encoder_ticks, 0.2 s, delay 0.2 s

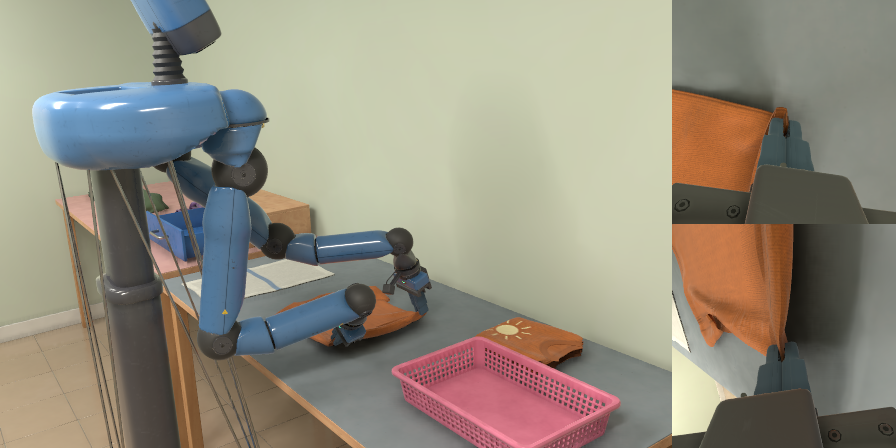R joints 17 -18 120 47 -102 -6, 343 -129 46, 15 70 -70, 6 -71 -70, 4. L joints -37 40 54 -14 -79 38, 622 -123 49, 34 4 -94, 1 -100 -4, 4. Torso joints 664. Base. Camera -479 -1469 759, 51 82 -25, 84 -54 -6
2238,1842,3418,2578,887,1977,4,1629,2504,2661,1887,1144,2475,4,664,0,0,2048

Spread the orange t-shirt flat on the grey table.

2288,1857,3375,2571,860,1928,0,1610,2551,2542,1873,1205,2512,6,664,0,0,2048
